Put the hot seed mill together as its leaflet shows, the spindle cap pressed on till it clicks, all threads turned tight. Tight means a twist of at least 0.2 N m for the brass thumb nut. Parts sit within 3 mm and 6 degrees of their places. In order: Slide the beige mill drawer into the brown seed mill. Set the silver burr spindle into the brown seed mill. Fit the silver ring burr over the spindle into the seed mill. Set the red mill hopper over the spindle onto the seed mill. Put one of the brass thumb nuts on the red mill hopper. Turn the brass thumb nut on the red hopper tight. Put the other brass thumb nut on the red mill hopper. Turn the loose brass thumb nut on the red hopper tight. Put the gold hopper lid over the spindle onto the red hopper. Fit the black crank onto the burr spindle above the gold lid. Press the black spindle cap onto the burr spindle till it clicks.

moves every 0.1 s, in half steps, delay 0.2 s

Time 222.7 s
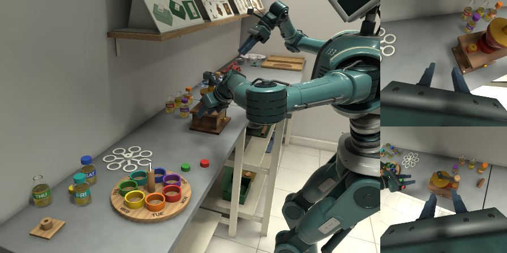C525 R551561559435576491486500599037e626558615 L513610504459576551579501562042e542560401

hold
hold
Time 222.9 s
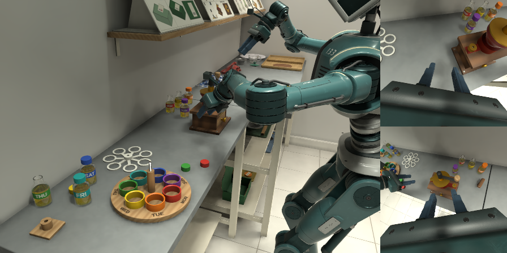C525 R551561559435576491486500599037e626558615 L513610504459576551579501562042e542560401

done
